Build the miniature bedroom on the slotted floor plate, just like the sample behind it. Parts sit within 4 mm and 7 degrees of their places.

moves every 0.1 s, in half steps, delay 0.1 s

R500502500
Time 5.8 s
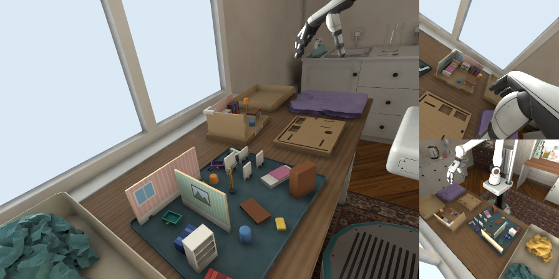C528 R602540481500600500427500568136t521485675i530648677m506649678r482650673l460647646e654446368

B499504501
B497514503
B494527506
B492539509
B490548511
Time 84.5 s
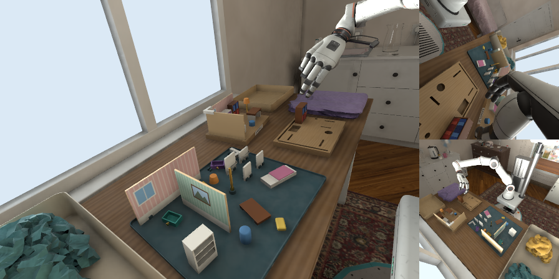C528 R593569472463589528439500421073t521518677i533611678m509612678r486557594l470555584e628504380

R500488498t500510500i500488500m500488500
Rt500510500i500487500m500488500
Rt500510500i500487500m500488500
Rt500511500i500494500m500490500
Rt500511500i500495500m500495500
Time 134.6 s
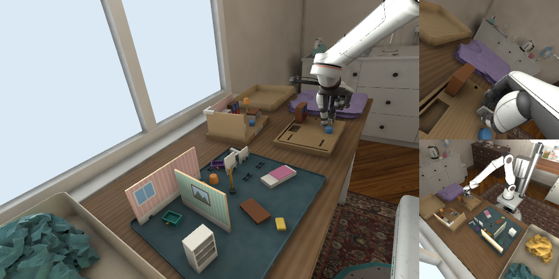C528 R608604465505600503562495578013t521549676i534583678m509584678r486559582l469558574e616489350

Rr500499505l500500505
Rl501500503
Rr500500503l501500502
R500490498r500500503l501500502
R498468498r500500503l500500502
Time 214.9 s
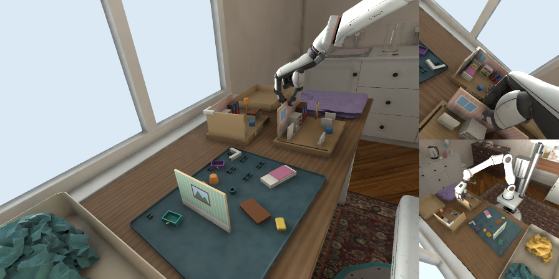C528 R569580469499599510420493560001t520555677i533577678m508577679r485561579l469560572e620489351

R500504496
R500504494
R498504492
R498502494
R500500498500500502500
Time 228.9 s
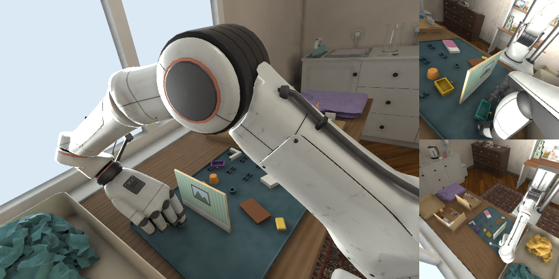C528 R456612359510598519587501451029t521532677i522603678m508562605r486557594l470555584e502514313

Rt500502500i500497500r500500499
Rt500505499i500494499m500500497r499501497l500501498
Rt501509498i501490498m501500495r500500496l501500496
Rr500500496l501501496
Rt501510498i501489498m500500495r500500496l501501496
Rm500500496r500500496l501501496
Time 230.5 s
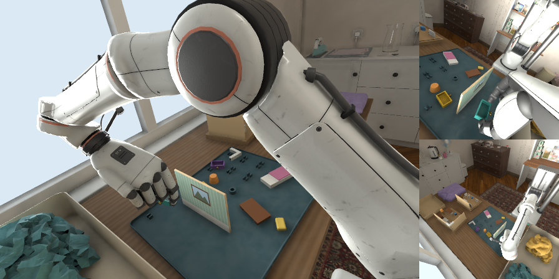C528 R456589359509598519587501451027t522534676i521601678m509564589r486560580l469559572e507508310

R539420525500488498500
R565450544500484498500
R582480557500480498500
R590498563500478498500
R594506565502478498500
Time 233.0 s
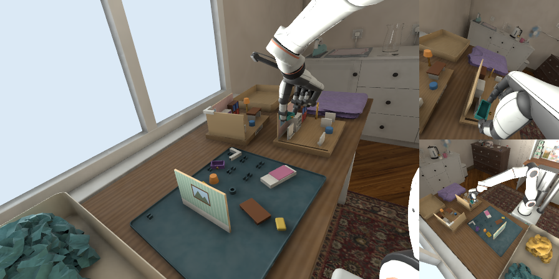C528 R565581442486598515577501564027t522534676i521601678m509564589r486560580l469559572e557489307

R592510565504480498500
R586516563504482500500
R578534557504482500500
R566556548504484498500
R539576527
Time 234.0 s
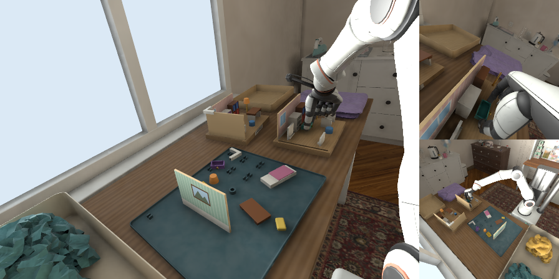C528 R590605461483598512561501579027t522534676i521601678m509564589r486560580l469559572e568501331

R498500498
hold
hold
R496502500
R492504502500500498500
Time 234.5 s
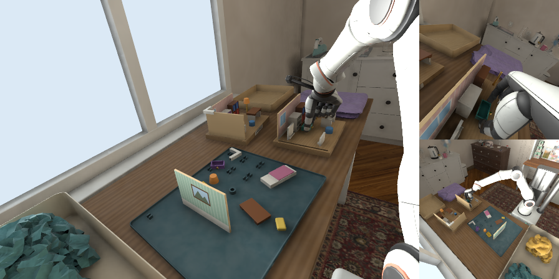C528 R590605461483598513561500579027t520534676i521601678m509564589r485561579l469559572e568501331

R488504502t501510498
R488502502
R490502502
R492502504
R494502504
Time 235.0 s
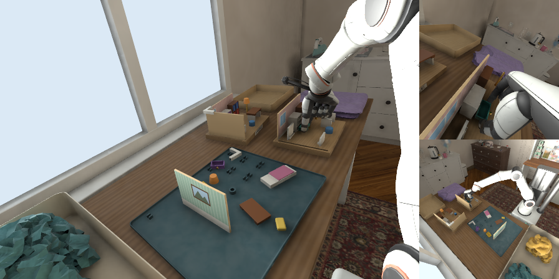C528 R587606462484598512561500579027t520534676i521601678m509564589r485561579l469559572e567502332

R494500502
R494500502
R494500502
R494502502t502510498
R494502504
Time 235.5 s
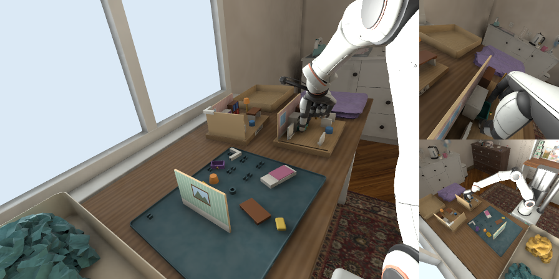C528 R586606463484598512561500579027t520534676i521601678m509564589r485561579l469559572e567502333

R494502504
R494500504
R494500502
R492500502
R492500504
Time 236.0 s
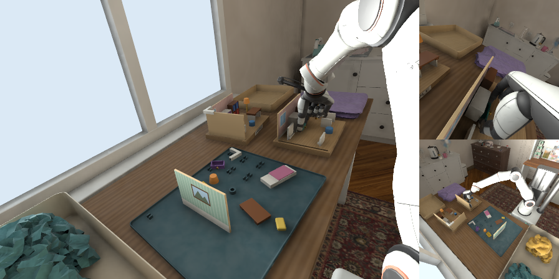C528 R584606465484598512561500579027t521534676i521601678m509564589r485561579l469559572e566503334

R494500504
R496502502
hold
hold
Rt501507499i501492499
Rt500502500i500497500
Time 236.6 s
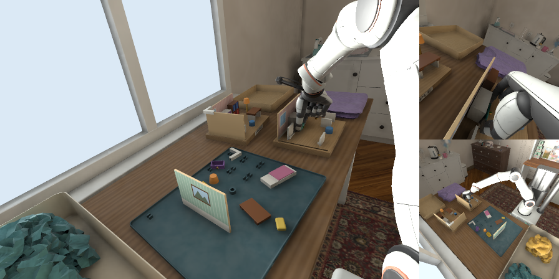C528 R583606466484598512561500579027t521534676i521601678m509564589r485561579l469559572e566503335

Rt500499500i500501500
Rt500499500i500501500
Rt500498500i500502500
Ri500502500
Rt501496500i501504500
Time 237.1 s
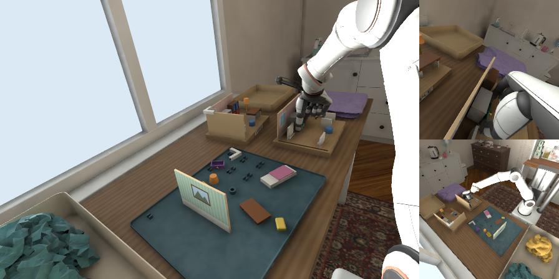C528 R583606466484598512561500579031t520532677i521603678m509564589r485561579l469559572e566503335

Rt501497500
Ri500502500
Rt500499500i499500500m500498507r501500504l500498505
Rt500499500m500499508r501498505l500498504
Ri500499500m500500508r501497510l500497508
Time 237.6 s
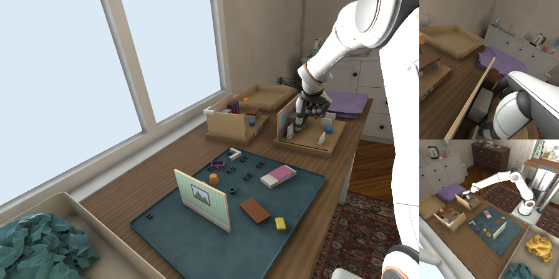C528 R583606466484598512561500579036t521528677i521607678m509563591r486560581l469559574e566503335

R502500496t500499500m500500508r500499506l500500505
R508500492502500500500m500499507r499500505l501501504
R514500486m500499505r499500503l501500502
R521500481502500502500r500500503l501500502
R521500473r500500502l501499502
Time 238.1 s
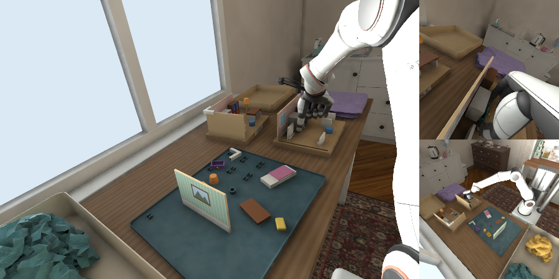C528 R585606464484598513561499579035t521527677i521606678m509562604r486558591l469557582e567503334

R509502466502500502500m500500501r500499502
R493504462502500504500
R485504465l500499501
R481504471500502502500
R481504481500500502500
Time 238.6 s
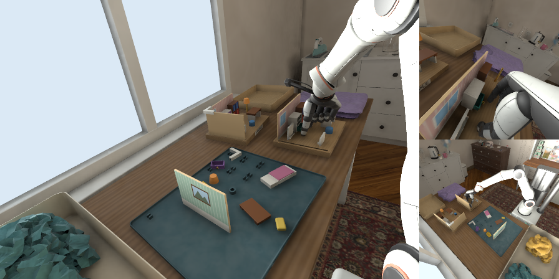C528 R586606456481597515561499579035t521527677i521606678m509561605r486557594l470556584e567498327

R484502489
R488502498
R490502502
R492502504
R492502504
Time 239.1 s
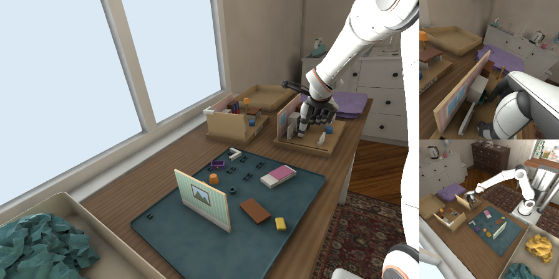C528 R582607454481597515561500579035t521527677i521606678m509561605r486557594l469555585e566497326

R492502504
R492500504
R492500506
R492500504
R494500502
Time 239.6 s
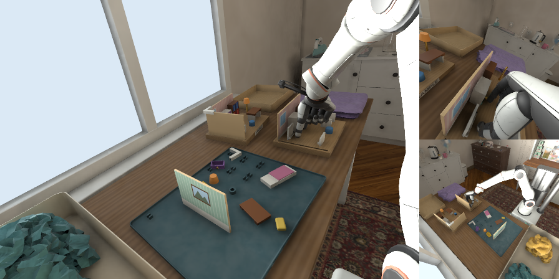C528 R580607456481597515561500579035t521527677i521606678m509561605r486557594l469555585e565498327

R496500502
hold
hold
R504498494
R510494488
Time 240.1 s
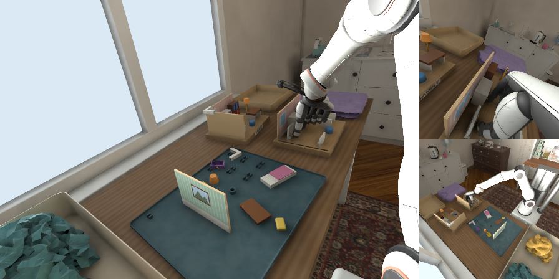C528 R579607456481597515561500579035t521527677i521606678m509561605r486557594l469555585e565498327

R514490486
R512492486
R508496492
hold
hold
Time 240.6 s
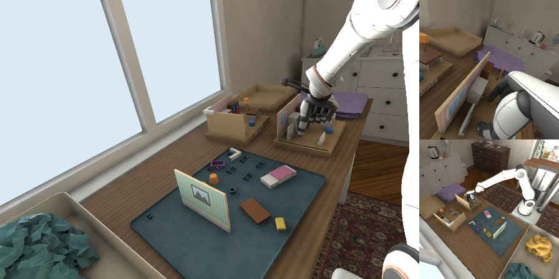C528 R582605454480597515561500579035t521527677i521606678m509561605r486557594l469555585e566497325

R498502498
R498498498t500503500i500497500
R498478498t500505500i500494500
R494456496t500505500
R476434489500496498500t500501500i500499500
R457424483498492498500t500504499i500495499m500500499r500500499l501500499
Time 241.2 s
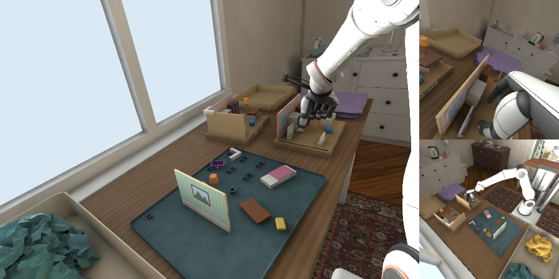C528 R582600454481597515561500579029t521532677i521601678m509561605r486557594l469555585e565496323

R441416478496490496500t500501500i500498500m499500500r500501500l501500500
R435418476496488496500t500501500i500497500r500501500
R431418476496486496500t500504499i500495499m500500498r500500498l500501498
R425420474494484496500t500501500i499500500m500501501r500499500l500500501
R419434471494484494500i500502500l500500501
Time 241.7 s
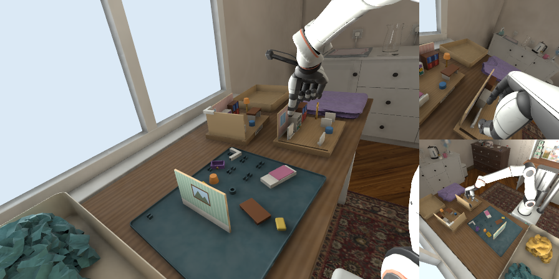C528 R567577448483598512553499585024t521534676i522597678m509561604r486558593l470556584e560490310

R409446467496482494500t500498501r500500501
R401468463494482496500
R395484461494482496500
R395500463496484494500
R391508462496482494500
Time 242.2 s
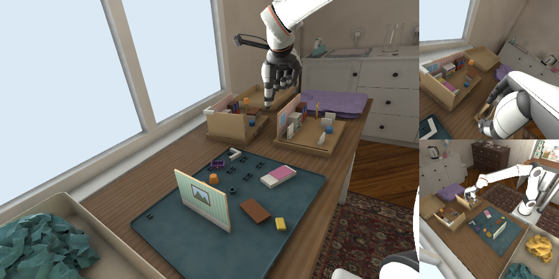C528 R542565438488599506540499592026t521534677i522600678m509562606r486557594l470556585e556487301

R397526463496482494500
R405546465496482494500
R415566467496484496500
R427578474496484496500
R433590476498486496500
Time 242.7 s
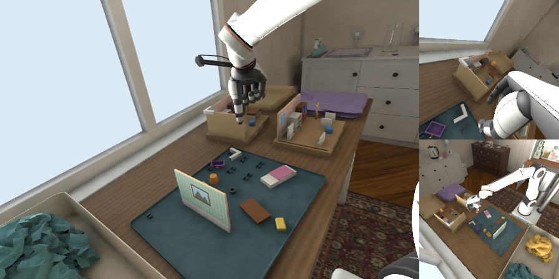C528 R516573429495600502525499597026t521534677i522600678m509562606r486557594l470556585e552487300

R437592476498486496500
R443586476498488498500
R449578480500490498500
R458562485500492498500
R470546487
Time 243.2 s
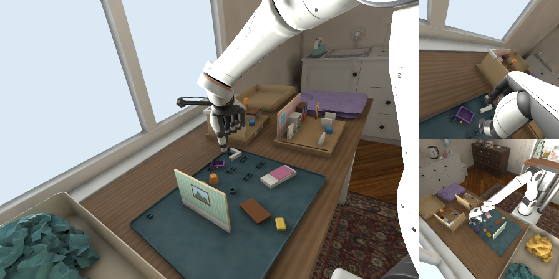C528 R499596422500600500513500599026t521534677i522600678m509562606r486557594l470556585e545490307

R486522492
hold
hold
hold
R502516500
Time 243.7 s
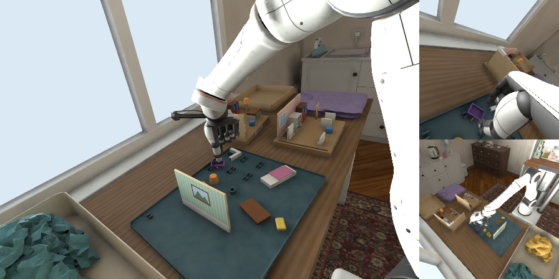C528 R495602421500600500511500599026t521534677i522600678m509562606r486557594l470556585e543491309

R502530500
R500538500
R500534500502498502500
R502530500
R502522498
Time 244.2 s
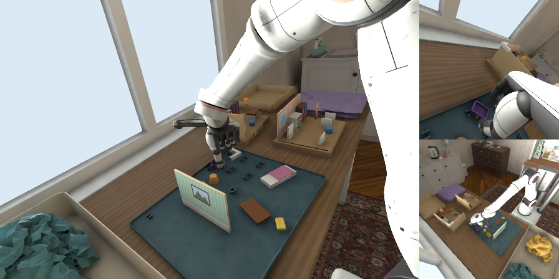C528 R495610421499600500510500599026t521534677i522600678m509562606r486557594l470556585e541493312

R500512498
hold
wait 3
Rt500503500i499498500
Rt500506500i499496500
hold
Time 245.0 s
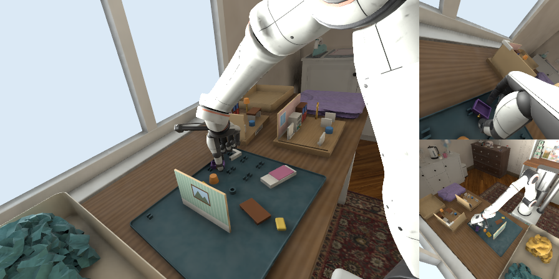C528 R495612421499600500510500599024t521535677i522599678m509562606r486557594l470556585e541493313

Rt500505500i500495500
Rt500504500i500495500
Rt500504500i500495500
Rt500504500i500495500
Rt500501499i500498499
Rt500505498i500494498m500500498r500500498l501500498
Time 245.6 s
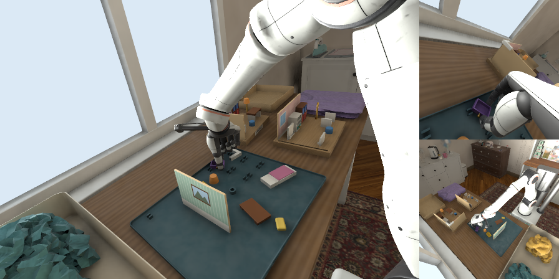C528 R495612421499600500510500599014t522542677i522593679m509562606r486557594l470556585e541493313

Rt500510497i501489497m500499495r500500496l501500496
Rt501512497i502489497r500500496
Rm500500495r500500496l501501496
Rm500500495r500500496l501501496
Rm500500496r500501496
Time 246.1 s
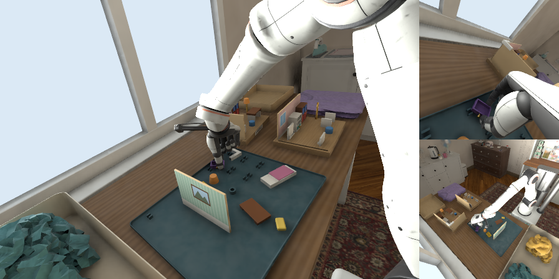C528 R495612421499600500510500599012t521543676i522591678m509562600r486557589l470556580e541493313

Rm500500496r500501496l500501497
R502498500m500500496r500501496l500501497
R502480500m500500496r499501496l500501497
R502458498m500500496r499501497l500501497
R500432496500498500500
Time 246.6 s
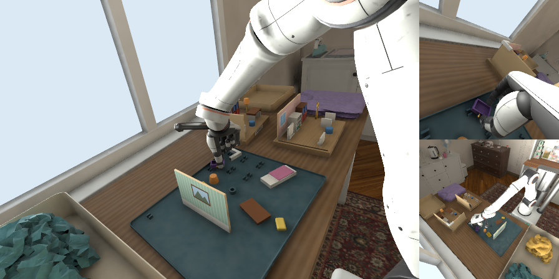C528 R495610421499600500510500599012t521543676i522591678m509562593r486558582l470558575e541493312

R500422492500492500500m500502498r500502498l500501498
R497432476500474500500
R495456458498456500500
R496478452498452500500m500501499r499502499
R495492454500454500500
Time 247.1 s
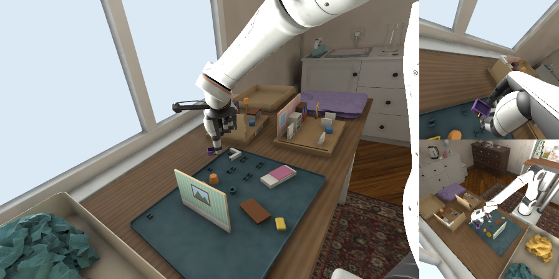C528 R494593416500600500492500600013t521543676i522591678m509564590r486560580l469559572e548488301

R495502458500456502500
R495506462500460502500
R495506466498462502500
R497506466498462502500
R497506468498462502500
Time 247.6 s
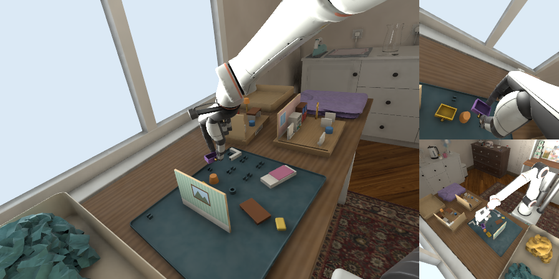C528 R493592405500600501453499588014t521543676i522591678m509565589r485561579l469559572e553486294

R495506466498462502500
R495506462498458502500
R495506458498452500500t502512497
R493508456498448500500
R494510452498448502500
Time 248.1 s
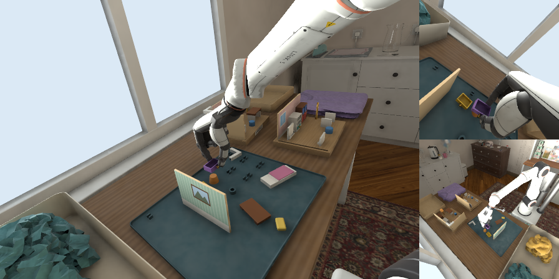C528 R491593395501600501423500563014t522543676i522591678m509565589r485561579l469559572e555486292

R494516446498446502500
R492520444496446502500
R494536450496452500500
R495556464496464500500
R499566478496478500500
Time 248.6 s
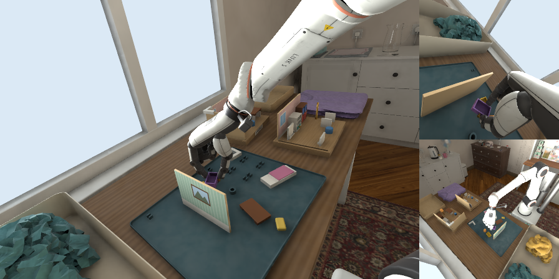C528 R489597382500600502402500520014t522543676i522591678m509565589r485561579l469559572e554486294

R500558492
R500536498
R500516498
hold
R502502498
